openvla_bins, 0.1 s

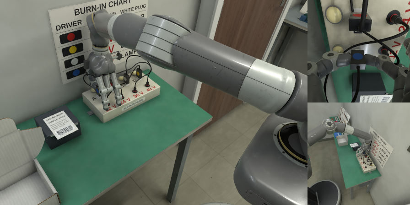R -221 -44 1032, -14 81 57, 66 51 -55, 20, tips 0 -24 158, 30 95 176, 0 18 160, -30 95 176. Base. Camera 754, 8 -74 -67

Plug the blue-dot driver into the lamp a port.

128 128 128 128 128 128 8 128 126 128 128 131 126 128 130 129 128 131 127 128 128 128
